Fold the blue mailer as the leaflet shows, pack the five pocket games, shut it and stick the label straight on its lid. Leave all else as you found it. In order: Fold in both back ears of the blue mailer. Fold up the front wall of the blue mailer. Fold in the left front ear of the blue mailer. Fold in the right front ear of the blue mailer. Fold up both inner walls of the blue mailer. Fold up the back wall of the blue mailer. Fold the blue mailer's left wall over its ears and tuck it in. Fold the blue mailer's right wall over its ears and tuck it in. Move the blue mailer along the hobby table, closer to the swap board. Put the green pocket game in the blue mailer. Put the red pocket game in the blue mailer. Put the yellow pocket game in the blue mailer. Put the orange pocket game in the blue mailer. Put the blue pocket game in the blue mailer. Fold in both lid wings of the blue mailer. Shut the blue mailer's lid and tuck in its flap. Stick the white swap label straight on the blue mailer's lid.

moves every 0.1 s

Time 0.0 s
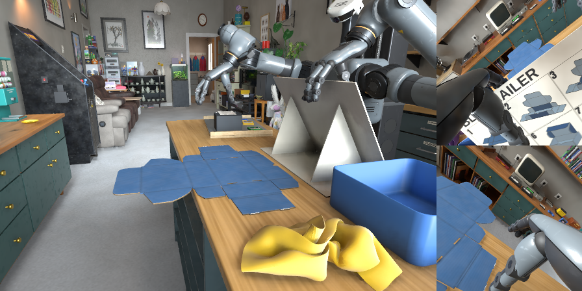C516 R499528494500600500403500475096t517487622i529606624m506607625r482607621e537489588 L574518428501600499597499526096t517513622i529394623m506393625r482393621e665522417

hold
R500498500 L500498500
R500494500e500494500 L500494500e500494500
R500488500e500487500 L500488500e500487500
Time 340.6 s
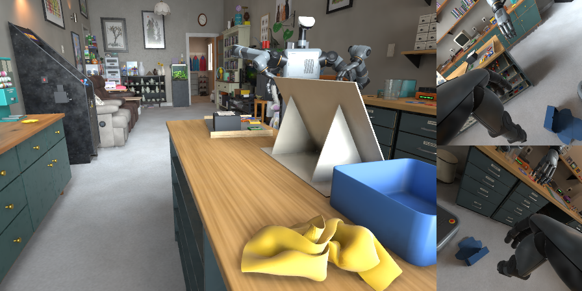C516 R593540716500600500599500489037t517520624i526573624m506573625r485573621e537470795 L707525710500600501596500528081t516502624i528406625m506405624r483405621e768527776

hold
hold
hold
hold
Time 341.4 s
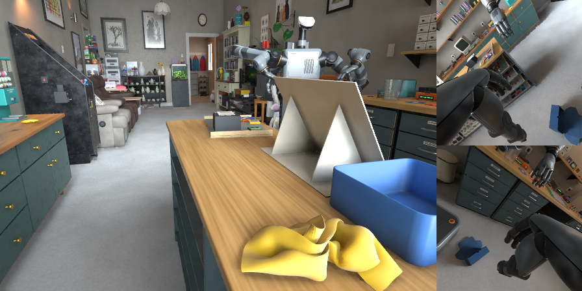C516 R593539716500600499599500489037t517520624i526573624m506573625r485573621e537470795 L706530708499600495597502524079t516502624i528406625m506406624r483406621e768530780

L501532492485509502500t500490500i499511500m500512500r501512500
L499532493485509502500t500490500i499510500m500512500r501512500
L498531494485509501500t500491500i500504500m500505500r500505500
L499530494485509501500t500491500i500505500m500505500r500505500
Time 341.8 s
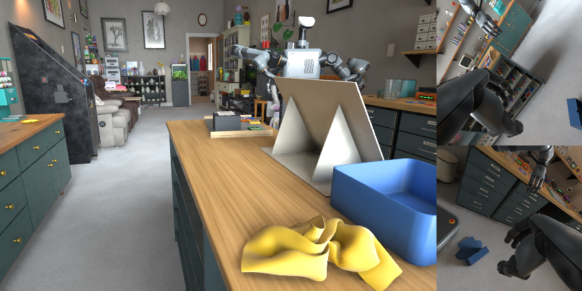C516 R593539716500600500599500489037t517520624i526573624m506573625r485573621e537470795 L706545704493595471599509507051t516488624i527420625m506422625r485422621e767536790

L499530494486510502500t501499500m500502500r500502500
L498530495486509502500t501486498i499512498m500507499
L498529496486509502500t500498500i500502500m500501500
L498527498485509501500t501487498i499507499m500503499
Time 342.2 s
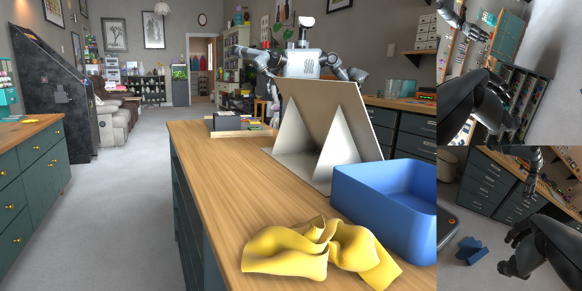C516 R593539716500600500599500489037t517520624i526573624m506573625r485573621e537470795 L705558701485587453599512490034t517478623i526428624m506427624r485424621e764540798

L497527498485509501500t500504500i500496500m500497500
L497527499486509502500i500497500
L497527499486509502500
L497526500485510502500
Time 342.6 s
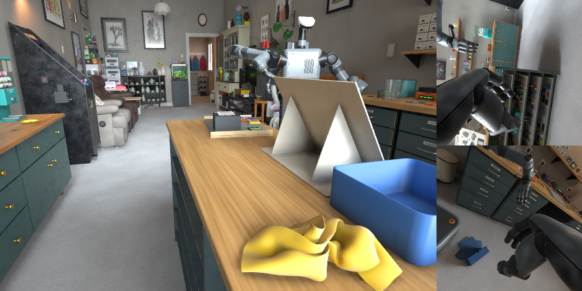C516 R593539716500600499599500489037t517520624i526573624m506573625r485573621e537470795 L703570700476574438596510474040t517481623i526425624m506424624r485424621e762543805

L497526501485510501500
L497525502486509501500
L497525503486509502500
L497525504486509502500
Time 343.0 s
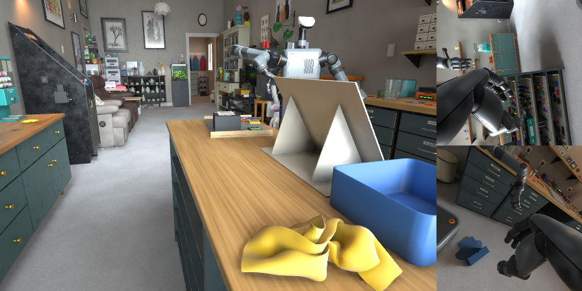C516 R593539716500600499599500489037t517520624i526573624m506573625r485573621e537470795 L702580700464558427591505459041t517482623i526425624m506424624r485424621e758545808

L497523504486509501500
L498515503491505501500
hold
hold
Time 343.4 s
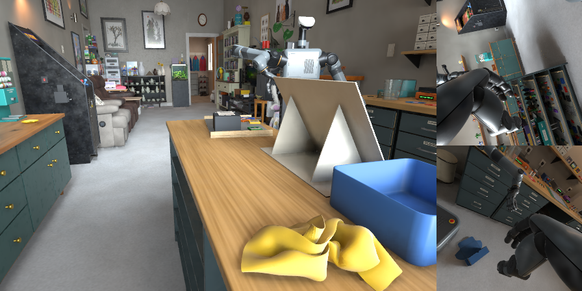C516 R593539716500600500599500489037t517520624i526573624m506573625r485573621e537470795 L700587701457548423587501451041t517482623i526425624m506424624r485424621e756547810

hold
hold
hold
hold
L501500499500501499500
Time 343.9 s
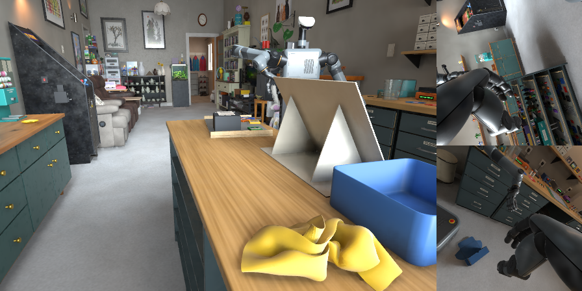C516 R593539716500600500599500489037t517520624i526573624m506573625r485573621e537470795 L700587701457548423587500451041t517482623i526425624m506424624r485424621e756547810

hold
hold
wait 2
R500501500 L500501501
R500503500 L500503500
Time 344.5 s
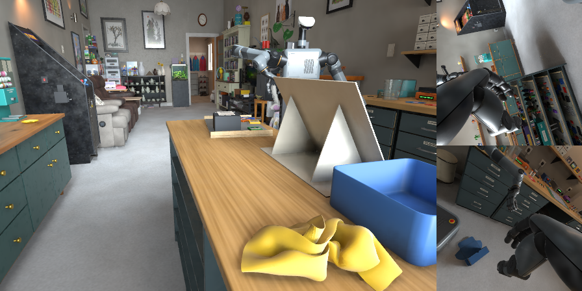C516 R593539716500600499599500489037t517520624i526573624m506573625r485573621e537470795 L701587701457548424587500451041t517482623i526425624m506424624r485424621e756547809

R500506500e500506500 L500506500e498508501
R500509500e500511501 L500509500e498513501
R500512500e500514501 L500513500e500515501
R500515500e500516500 L500515500e501516500
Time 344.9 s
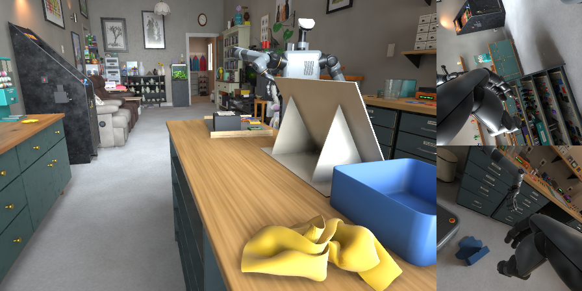C516 R593543716500600499599500489037t517520624i526573624m506573625r485573621e537474795 L701590701457548424587500451041t517482623i526425624m506424624r485424621e755551809

R500519500e500519500 L500518500e500519500
R500521500e500521500 L500521500e500520500
R500524500e500522500 L500524500e499521500
R500525500e500522499 L500526500e499521500
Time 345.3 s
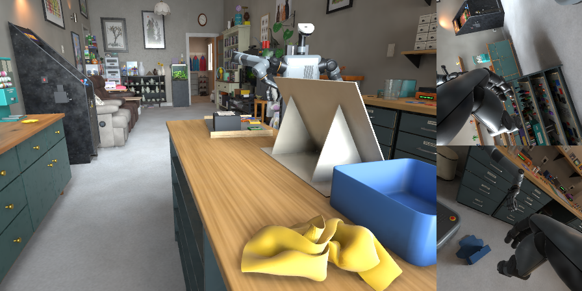C516 R593553716500600499599500489037t517520624i526573624m506573625r485573621e537483795 L701600701457548424587500451041t517482623i526425624m506424624r485424621e755560809

R500524500e500521499 L500524500e499521500
R500520500e500520500 L500520500e500520500
R500519500e500520501 L500518500e500520500
R500519501e500520500 L500519500e500520500
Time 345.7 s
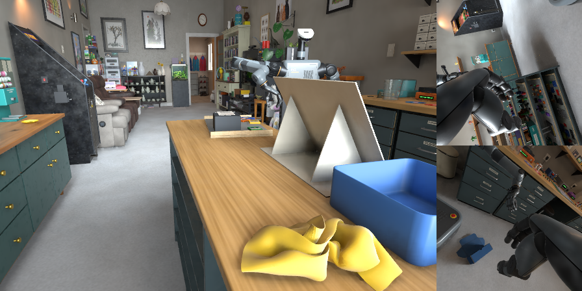C516 R593563716500600500599500489037t517520624i526573624m506573625r485573621e537492795 L701610701457548424587500451041t517482623i526425624m506424624r485424621e755569809

R500520500e500520500 L500520500e500520500
R500521500e500520500 L500521500e500520500
R500520500e500520500 L500520500e500520500
R500520500e500520500 L500520500e500520500
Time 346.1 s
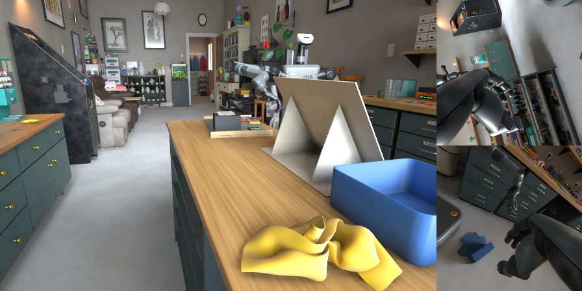C516 R593572716500600500599500489037t517520624i526573624m506573625r485573621e537501795 L701619701457548424587500451041t517482623i526425624m506424624r485424621e755578809

R500519500e500520500 L500519501e500520500
R501519500e500520500 L500519501e500520500
R500519500e500520500 L500519500e500520500
R500521500e500520500 L500521500e500520500
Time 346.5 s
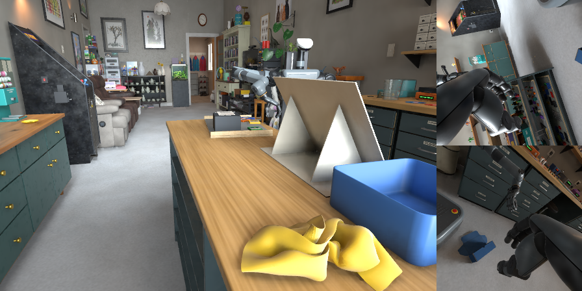C516 R593580716500600499599500489037t517520624i526573624m506573625r485573621e537510795 L701628701457548424587500451041t517482623i526425624m506424624r485424621e755587809

R500521500e500520500 L500521500e500520500
R500520500e500520500 L500520500e500520500
R500519500e500520500 L500519500e500520500
R500519500e500520500 L500519500e500520500
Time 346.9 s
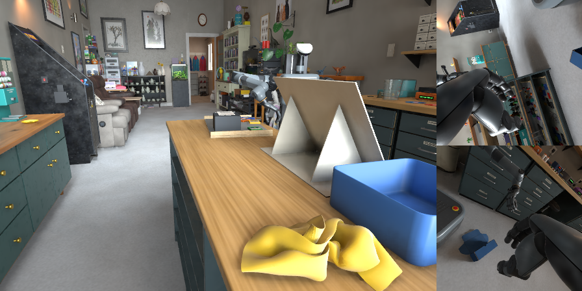C516 R593589716500600500599500489037t517520624i526573624m506573625r485573621e537519794 L701637701457548424587500451041t517482623i526425624m506424624r485424621e755596809

R500519500e500520500 L500519500e500520500
R500519501e500520500 L500519500e500520500
R500519501e500519501 L500519500e501520500
R500521500e500520500 L500521500e500521500
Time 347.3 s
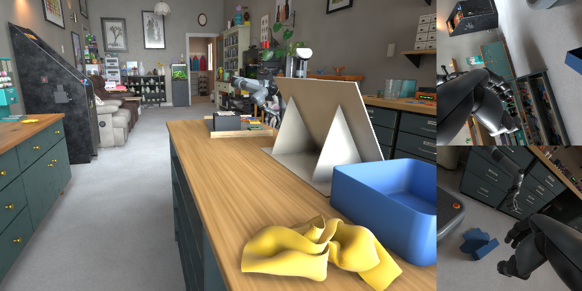C516 R593598716500600500599500489037t517520624i526573624m506573625r485573621e537528795 L701645701457548424587500451041t517482623i526425624m506424624r485424621e755604809

R500521500e500521500 L500521500e500521500
R500521500e500521500 L500521500e500521500
R500521500e500521500 L500521500e500521500
R500521500e500522500 L500522500e500521500
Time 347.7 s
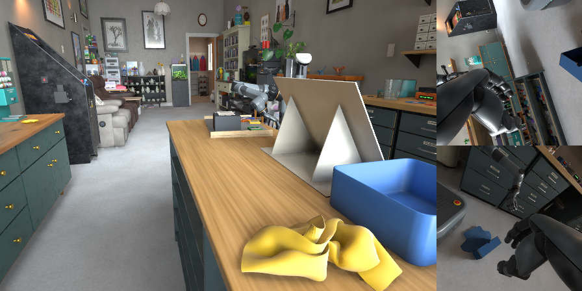C516 R593606716500600500599500489037t517520624i526573624m506573625r485573621e537537795 L701654701457548424587500451041t517482623i526425624m506424624r485424621e755614809

R500521500e500521500 L500521500e500521500
R500521500e500521500 L500521500e500521500
R500520500e500521500 L500520500e500521500
R500521500e500521500 L500521500e500521500
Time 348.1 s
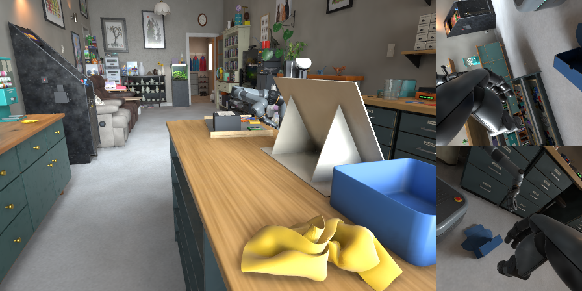C516 R593617716500600499599500489037t517520624i526573624m506573625r485573621e537546795 L700664701457548424587500451041t517482623i526425624m506424624r485424621e755623809

R500520500e500520500 L500520500e500520500
R500520500e500520500 L500520500e500520500
R500520500e500520500 L500519500e500520500
R500520500e500520500 L500519500e500520500
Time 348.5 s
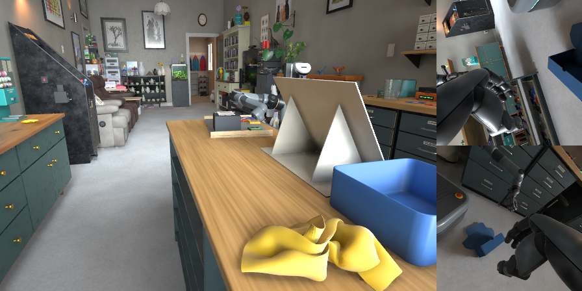C516 R593626716500600500599500489037t517520624i526573624m506573625r485573621e537555795 L701673701457548424587500451041t517482623i526425624m506424624r485424621e755632809

R500520500e500520500 L500520500e500520500
R500519500e500520500 L500520501e500520500
R501519500e500519500 L500519500e501520500
R500517500e500519501 L500516500e501520500
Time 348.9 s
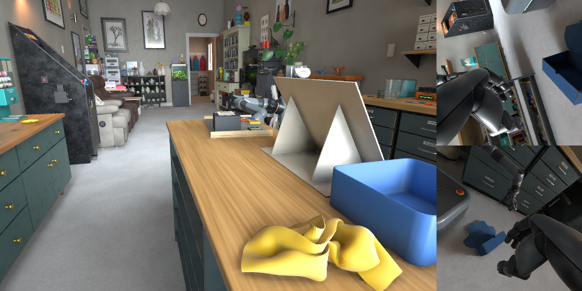C516 R593634716500600500599500489037t517520624i526573624m506573625r485573621e537564795 L701682701457548424587500451041t517482623i526425624m506424624r485424621e755641809

R500513500e500517501 L500513500e502518501
R500510500e500513501 L501511500e501513501
R500507500e500508500 L501508500e500508500
R500504501 L500504500
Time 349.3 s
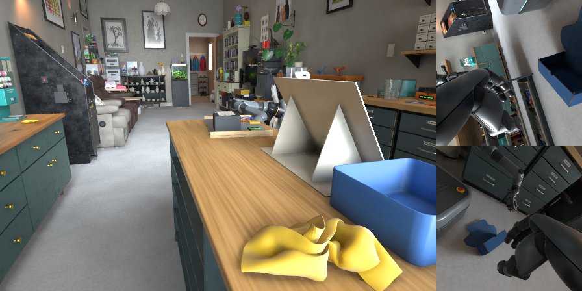C516 R593639716500600499599500489037t517520624i526573624m506573625r485573621e537570795 L701686701457548424587500451041t517482623i526425624m506424624r485424621e756647809

hold
hold
hold
R500501500 L500501500
R500503500e500504500 L500503500e500503500
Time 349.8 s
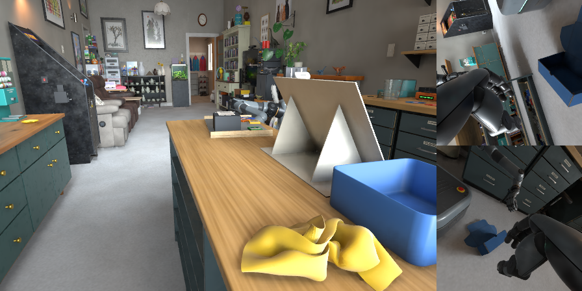C516 R593639716500600500599500489037t517520624i526573624m506573625r485573621e537570795 L701687701457548424587500451041t517482623i526425624m506424624r485424621e755647809

R500508500e500509500 L500508500e500508500
R500514500e500514500 L500514500e500514500
R500518500e500518500 L500518500e500518500
R500522500e500521499 L500522500e499520500
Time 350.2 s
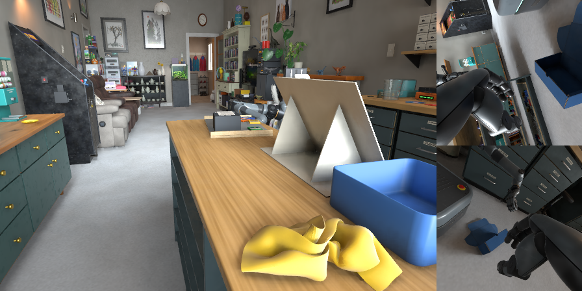C516 R593645716500600500599500489037t517520624i526573624m506573625r485573621e537576795 L701692701457548424587500451041t517482623i526425624m506424624r485424621e755652809

R500525500e500522499 L500525500e499521500
R500525500e500522499 L500525500e499521500
R500522500e500521499 L500522500e500521500
R500520500e500520500 L500520500e500521500
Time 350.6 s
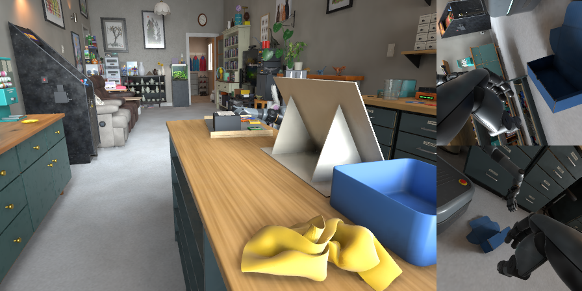C516 R593655716500600500599500489037t517520624i526573624m506573625r485573621e537585795 L701703701457548424587500451041t517482623i526425624m506424624r485424621e755662809

R500520500e500520500 L500520500e500521500
R500521500e500521500 L500520500e500521500
R500521500e500521500 L500521500e500521500
R500519500e500521500 L500520501e500520500
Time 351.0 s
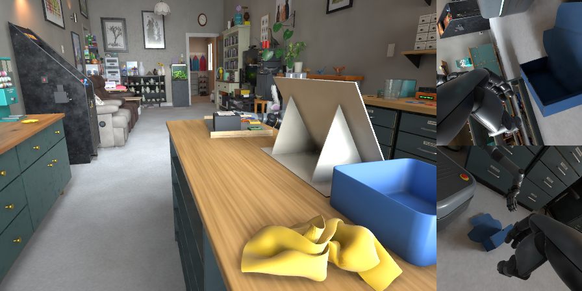C516 R593665716500600500599500489037t517520624i526573624m506573625r485573621e537594795 L701712701457548424587500451041t517482623i526425624m506424624r485424621e755671809

R500519500e500520500 L500520501e500520500
R500521500e500520499 L500520500e500520500
R500520500e500520500 L500519500e500520500
R500518500e500520500 L500518500e500520500
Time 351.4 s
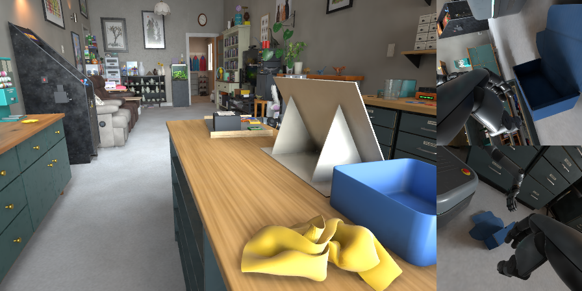C516 R593673716500600500599500489037t517520624i526573624m506573625r485573621e537603795 L701721701457548424587500451041t517482623i526425624m506424624r485424621e755680809

R500519500e500520500 L500520500e500520500
R500521500e500520500 L500521500e500520500
R500520500e500520500 L500520500e500520500
R500519500e500520500 L500519500e500520500
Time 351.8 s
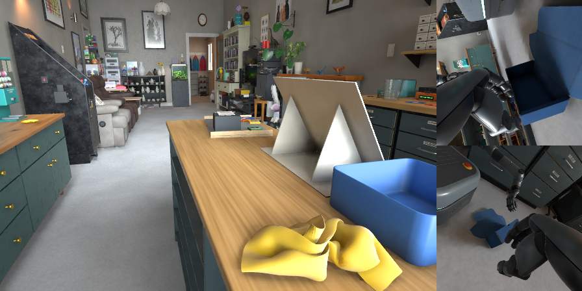C516 R593682716500600499599500489037t517520624i526573624m506573625r485573621e537612795 L701730701457548424587500451041t517482623i526425624m506424624r485424621e755689809

R500519500e500519500 L500518500e501520500
R500516500e500519501 L500516500e502520500
R500510500e500515501 L500511500e502516500
R500505500 L500505500
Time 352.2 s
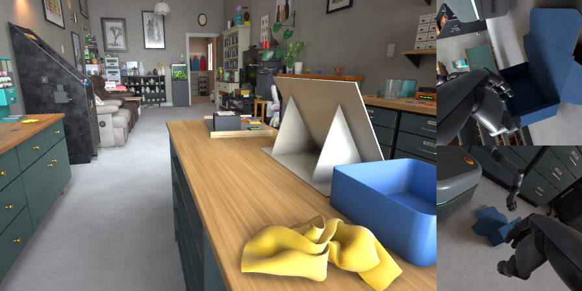C516 R593689716500600500599500489037t517520624i526573624m506573625r485573621e537620795 L701736701457548424587500451041t517482623i526425624m506424624r485424621e756697809

hold
L500501500
hold
hold
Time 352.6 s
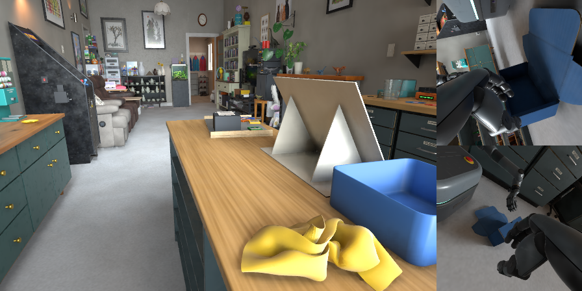C516 R593689716500600499599500489037t517520624i526573624m506573625r485573621e537620795 L701737701457548424587500451041t517482623i526425624m506424624r485424621e756697809

L494509494499500499500
L489517488498500498500
L487519485497499498500
L487518485498499498500
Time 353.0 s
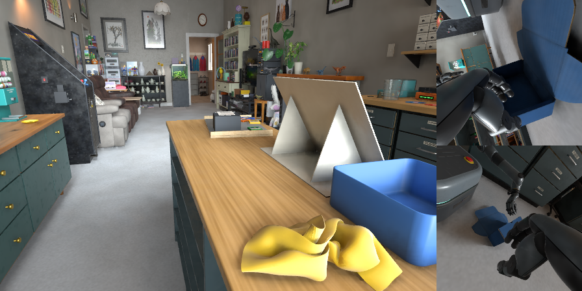C516 R593689716500600499599500489037t517520624i526573624m506573625r485573621e537620795 L697742697458547422587497451041t517482623i526425624m506424624r485424621e752699805

L488517483498500498500
L488517482498500498500
L488515481
L489513480
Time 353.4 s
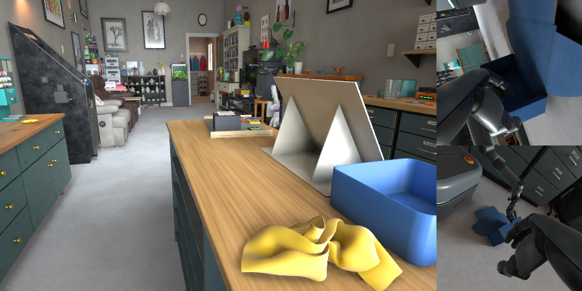C516 R593689716500600499599500489037t517520624i526573624m506573625r485573621e537620795 L691750689459546421587494451041t517482623i526425624m506424624r485424621e747700796

L491511482
L493508487
L496504493
hold
